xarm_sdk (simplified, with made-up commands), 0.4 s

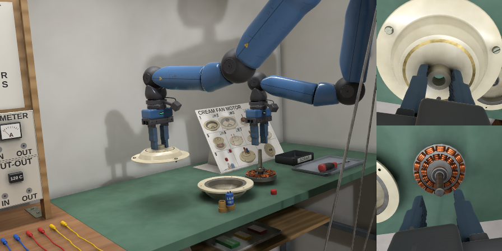R 437 -191 159, 0 1 -100, -32 -95 -1, 40. L 653 150 200, 0 0 -100, -33 -95 0, 32. Base. Camera -133 1207 438, 53 -84 -14, -85 -53 -6
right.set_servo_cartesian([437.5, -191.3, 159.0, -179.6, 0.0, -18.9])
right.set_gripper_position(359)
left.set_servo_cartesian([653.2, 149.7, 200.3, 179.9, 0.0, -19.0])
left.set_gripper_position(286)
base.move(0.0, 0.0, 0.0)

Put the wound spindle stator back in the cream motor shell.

right.set_servo_cartesian([437.8, -191.2, 152.4, -179.9, 0.0, -18.9])
left.set_servo_cartesian([653.2, 149.9, 201.6, 179.9, -0.1, -19.0])
left.set_gripper_position(1)
base.move(0.1, 0.0, 0.0)
